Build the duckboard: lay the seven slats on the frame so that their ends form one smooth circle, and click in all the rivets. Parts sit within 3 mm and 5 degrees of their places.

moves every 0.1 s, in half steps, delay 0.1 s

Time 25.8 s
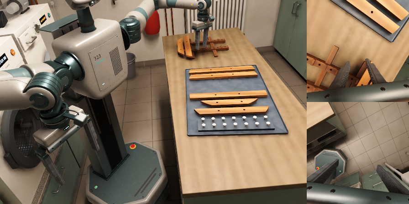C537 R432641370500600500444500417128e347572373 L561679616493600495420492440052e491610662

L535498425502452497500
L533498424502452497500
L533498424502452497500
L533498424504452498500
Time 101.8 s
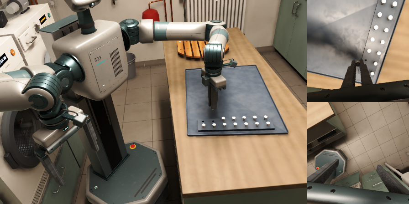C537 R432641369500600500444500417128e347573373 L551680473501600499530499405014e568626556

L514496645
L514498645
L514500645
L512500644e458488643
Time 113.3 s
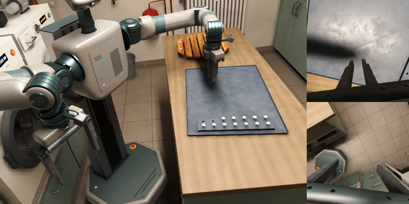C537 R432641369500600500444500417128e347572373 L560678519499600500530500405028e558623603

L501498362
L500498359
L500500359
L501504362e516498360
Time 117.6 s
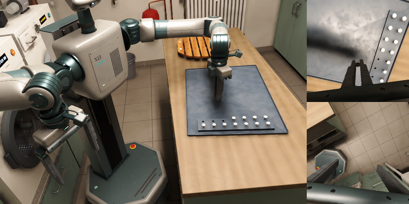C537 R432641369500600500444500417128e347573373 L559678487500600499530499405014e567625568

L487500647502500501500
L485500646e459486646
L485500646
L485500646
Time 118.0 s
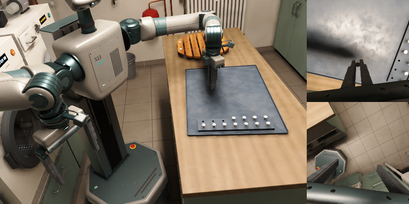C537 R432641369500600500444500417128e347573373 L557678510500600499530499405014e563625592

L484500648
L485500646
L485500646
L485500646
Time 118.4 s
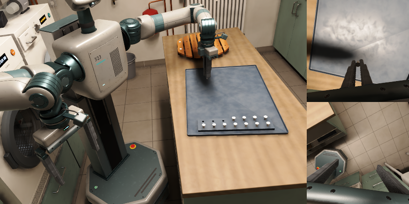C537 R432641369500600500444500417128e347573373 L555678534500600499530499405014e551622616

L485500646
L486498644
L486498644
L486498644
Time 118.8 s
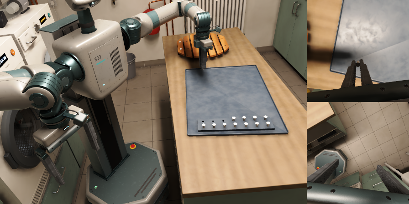C537 R432641370500600500444500417128e347573373 L553678558500600500530500405014e533617638

L486498644e363464589
L485498646
L483498645
L484500643
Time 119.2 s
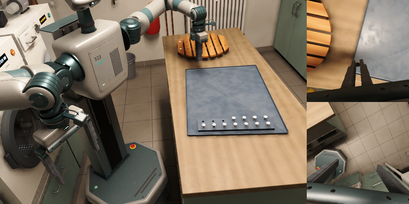C537 R432641369500600500444500417128e347572373 L551678582500600499530500405014e511610654

L484500643
L486500644e377478535
L485498646
L486498644
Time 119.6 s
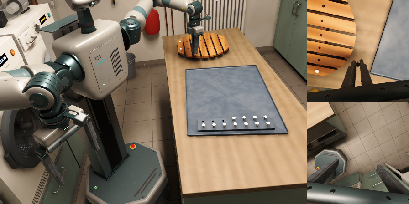C537 R432641369500600500444500417128e347572373 L549679606500600499530499405014e489605662

L485498646
L486500644e414492510
L486500644e426494506
L484500643e434498504
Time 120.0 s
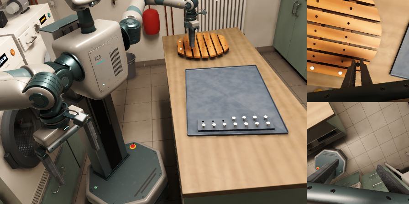C537 R432641369500600500444500417128e347572373 L547679627500600499530499405014e472602665

L484500643e447500502
L484502643e457504501
L486506640e471506501
L487512631e478508501
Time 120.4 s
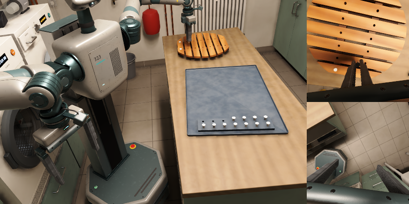C537 R432641370500600500444500417128e347572373 L545679653500600499530499405014e463602666

L489518606
L491522575
L495518542
hold
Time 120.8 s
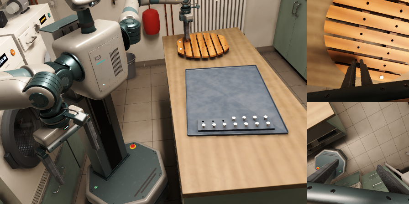C537 R432641370500600500444500417128e347572373 L544682670500600499530499405014e460604666

hold
hold
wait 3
L499498497
hold
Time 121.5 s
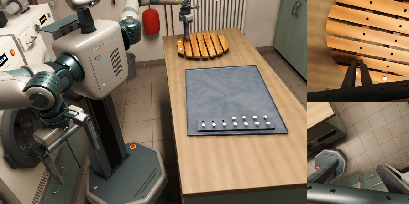C537 R432641370500600500444500417128e347572373 L544683672500600500530500405014e460604666

L499498497
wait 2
L498504499
L498508499
L498514499
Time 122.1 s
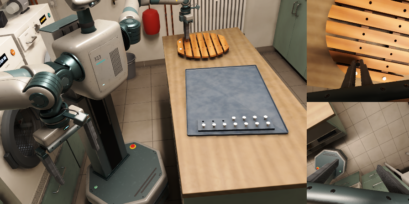C537 R432641370500600500444500417128e347572373 L544683671500600500530500405014e460604666

L497516501
L497518501
L497518501
L500512500
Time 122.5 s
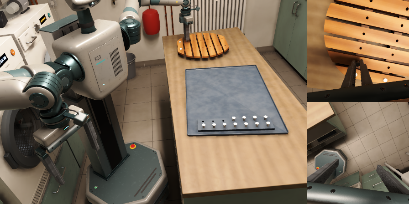C537 R432641370500600500444500417128e347572373 L544685671500600500530500405014e460605666

hold
hold
L498500499
hold
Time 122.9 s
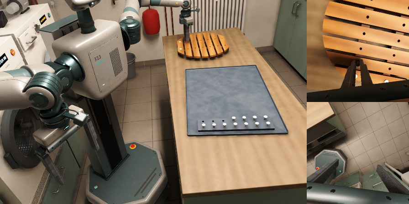C537 R432641370500600500444500417128e347572373 L544688671500600500530500405014e461605666

hold
L497498501
hold
hold
L497498501
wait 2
L497500501500500500510
L497498501500500500508
L497484501
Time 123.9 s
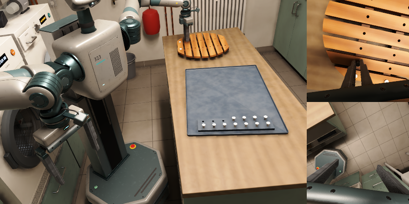C537 R432641370500600500444500417128e347572373 L544688671500600500530500405015e460605666

L498470499
L497470498e491494499
L498480499500500500485e497504501
L498492499e497506501
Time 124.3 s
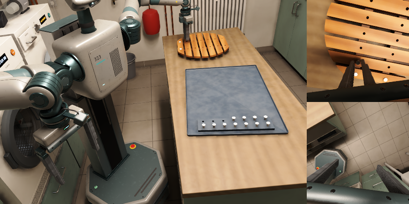C537 R432641370500600500444500417128e347572373 L543685671500600500530500405022e460604666

L500500500e500502500
L500512500
L498522499
L498532499
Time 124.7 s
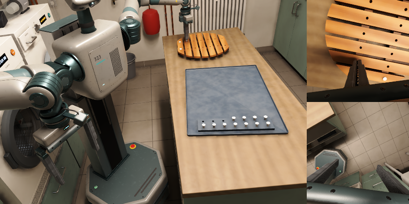C537 R432641370500600500444500417128e347572373 L543684671500600500530500405003e460605666

L498536499
L497530501
L497524501
hold
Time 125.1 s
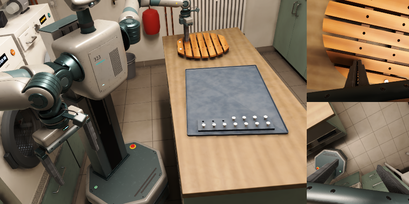C537 R432641369500600500444500417128e347572373 L543688671500600500530500405003e460606666

hold
L497506501
L497496501
L497494501
L497494501498500499519
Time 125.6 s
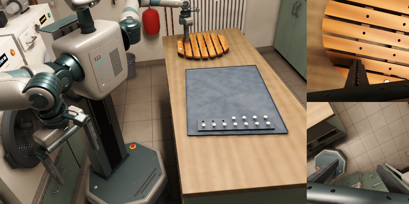C537 R432641369500600500444500417128e347572373 L543688671500600500530500405003e460605666

hold
L497498501
L498504499500500500500
L500508500
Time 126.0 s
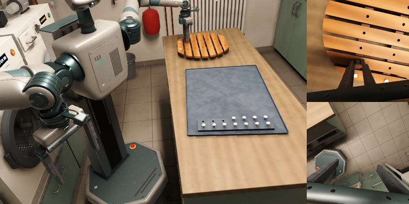C537 R432641370500600500444500417128e347572373 L543688671501600500530499405022e460605666

L500508500
L500504500500500500478
hold
L498496499
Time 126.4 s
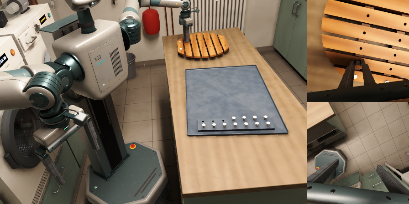C537 R432641370500600500444500417128e347572373 L543689671500600500530500405022e460605666

L497494501e497506501
L497492501
hold
hold
hold
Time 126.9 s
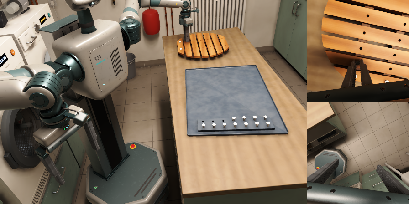C537 R432640370500600500444500417128e347572373 L543689671500600499530499405013e460606666

hold
hold
L497494501500500500515
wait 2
L498498499
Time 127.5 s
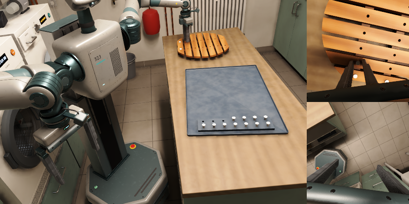C537 R432640370500600500444500417128e347572373 L543688671500600499530499405028e460606666

L499488497
L501466494
L503448472
L508444434e504478498
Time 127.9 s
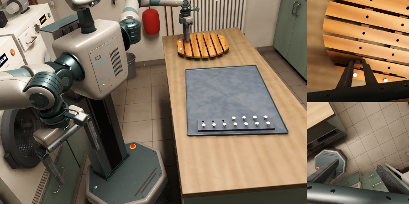C537 R432641370500600500444500417128e347572373 L543685671500600499530499405028e460605666

L513456395e513484498
L516472371e524490499
L518484361e536494499
L517492358e548500499
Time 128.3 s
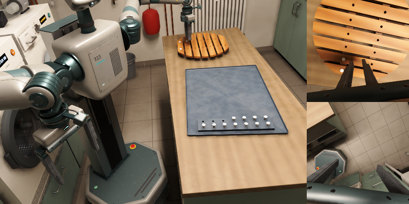C537 R432641370500600500444500417128e347572373 L546679654500600500530500405028e461602666

L517496358e558504498
L519498359e569504495
L519500359e577508494
L519498359e590508488
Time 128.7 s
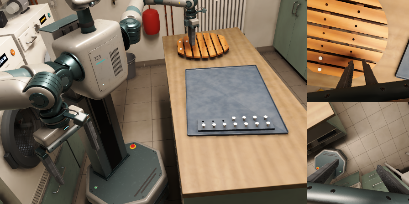C537 R432641370500600500444500417128e347572373 L549678631500600500530500405028e470602665

L517498358e597514485
L517498358e608518477
L517498358e613524473
L517498358
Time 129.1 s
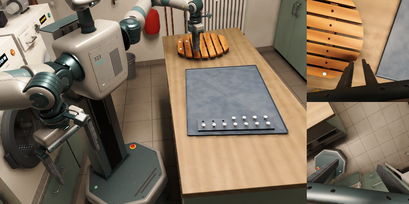C537 R432641369500600500444500417128e347572373 L552678607500600500530500405028e485604663

L517498358
L517498358
L517498358
L517498358500500500500
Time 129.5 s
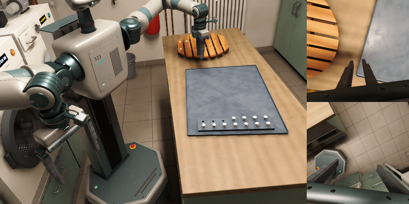C537 R432641369500600500444500417128e347572373 L555678584500600500530500405028e506608656

L517498358
L519498359
L519498359
L519498359
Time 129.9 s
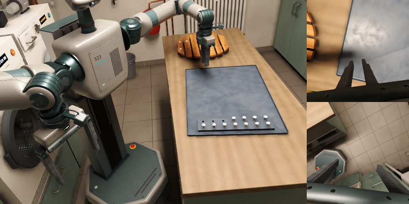C537 R432641369500600500444500417128e347572373 L558678563500600500530500405028e528615642

L517498358e610532380
L517498358e602528370
L517496358e592522366
L518498361e581522365
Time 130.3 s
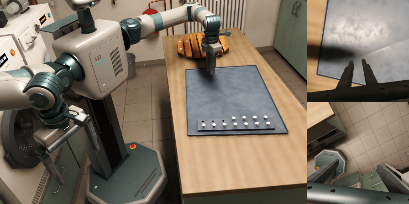C537 R432641369500600500444500417128e347572373 L562678537500600500531500405028e547621622

L519498359e572518361
L518498361e563512360
L517496358
L519498359
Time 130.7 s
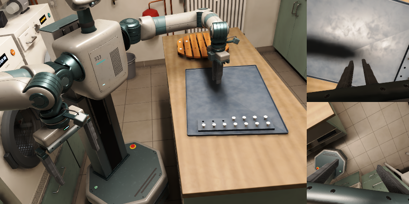C537 R432641369500600500444500417128e347572373 L565678513499600501530501405028e560624599

L519498359
L518498361
L518502361
L518506361
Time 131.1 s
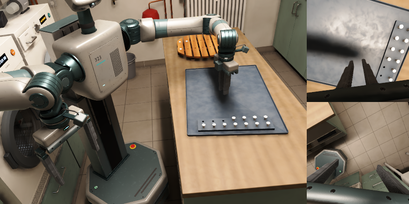C537 R432641369500600500444500417128e347573373 L568677489499600501530501405028e566625576

L518516365
L518528372
L515540396
L510548431
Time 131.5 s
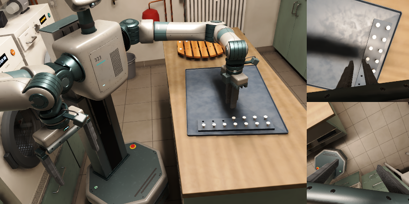C537 R432641369500600500444500417128e347573373 L571681467499600501530501405028e567626553

L506542464
hold
hold
hold
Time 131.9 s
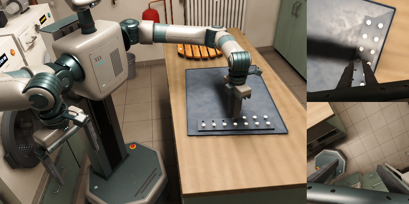C537 R432641369500600500444500417128e347573373 L572687460500600501530501405028e566629544

L501500503
hold
hold
hold
L500498504
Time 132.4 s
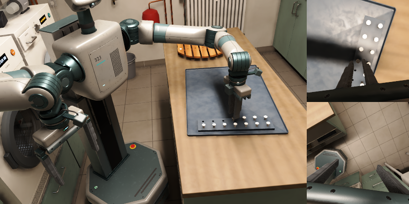C537 R432641369500600500444500417128e347573373 L572687460500600500530500405028e566630544

L501498506
hold
hold
hold
L499518502
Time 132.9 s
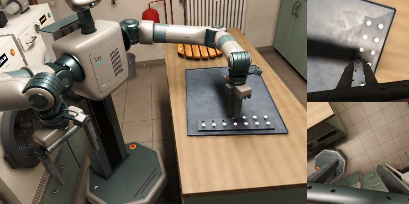C537 R432641369500600500444500417128e347573373 L572687460500600500530500405028e566630545

L500536500
L500542500
L499530502
hold
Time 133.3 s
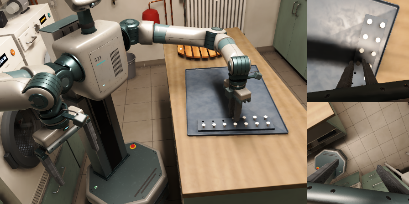C537 R432641369500600500444500417128e347573373 L572692460500600500530500405028e566632544

hold
hold
L499498502500500500472
hold
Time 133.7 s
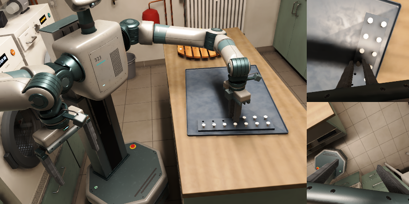C537 R432641369500600500444500417128e347573373 L572693460500600500530500405028e566633545

hold
hold
L501496503
L501480503
L500460507
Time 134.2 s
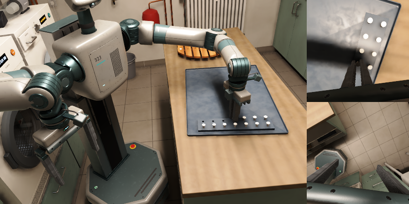C537 R432641369500600500444500417128e347573373 L572693460500600500530500405014e566633544

L496436526
L490422550
L485428585
L482444613
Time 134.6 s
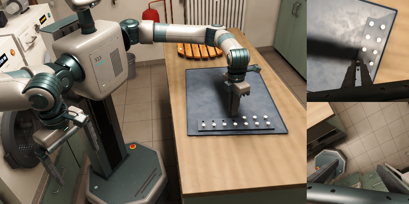C537 R432641369500600500444500417128e347573373 L572685463500600500530500405014e567629547

L476470633
L475486642
L474496644
L474498644e479492640
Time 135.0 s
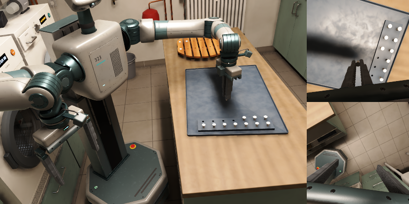C537 R432641369500600500444500417128e347573373 L568678485501600499530499405014e567626566

L473500646
L473500646
L473500646
L474500644
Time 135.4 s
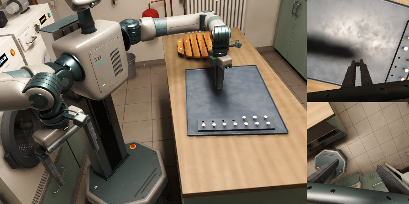C537 R432641369500600500444500417128e347573373 L564678508501600500530499405014e563625590

L475500642
L475500642
L474500644
L473500643
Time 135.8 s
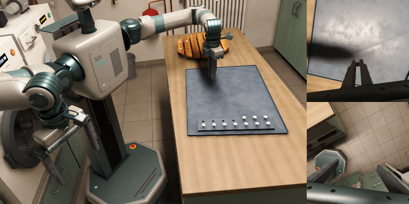C537 R432641369500600500444500417128e347573373 L561678529500600500530500405014e553623613

L473500643
L474498641
L474498641
L474498641
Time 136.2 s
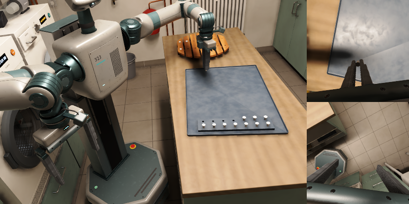C537 R432641370500600500444500417128e347573373 L557678552500600500530500405014e537618635

L474500641
L474500641
L475498642e360458574
L475498642e360462564
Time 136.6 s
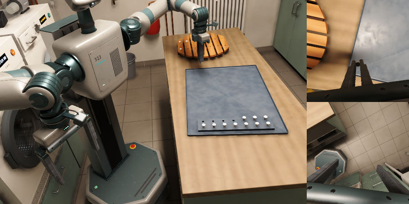C537 R432641370500600500444500417128e347573373 L553679579500600500530500405014e515610652

L474498641e361470553
L474500641
L474500641
L475498640
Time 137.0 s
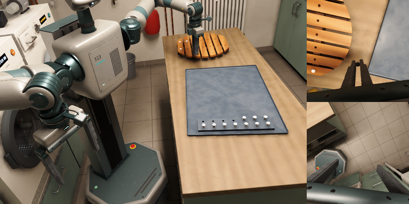C537 R432641370500600500444500417128e347572373 L549679602500600500530500405014e492605661

L474500641e391482517
L475502640e401490512
L474508637
L475512628
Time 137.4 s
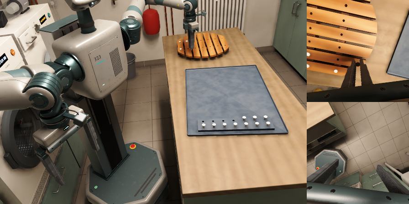C537 R432641369500600500444500417128e347572373 L545679625500600499530500405014e473601665

L481518603
L485522573
L492516540
L496508518
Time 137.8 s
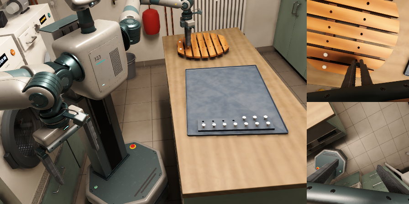C537 R432641370500600500444500417128e347572373 L543682642500600500530500405014e463600665

hold
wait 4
L498500499
L498498496
hold
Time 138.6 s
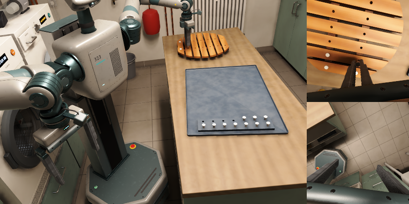C537 R432641370500600500444500417128e347572373 L542683643500600500530500405014e462600665

hold
hold
hold
L499506502498500499500
L497512501
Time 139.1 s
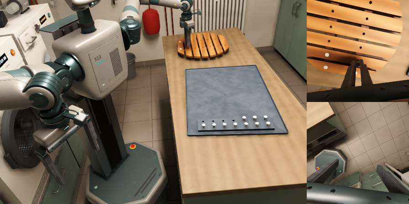C537 R432641370500600500444500417128e347572373 L542683642500600500530500405014e462600665

L497516501e499512502
L497516501
L500518500
L500518500
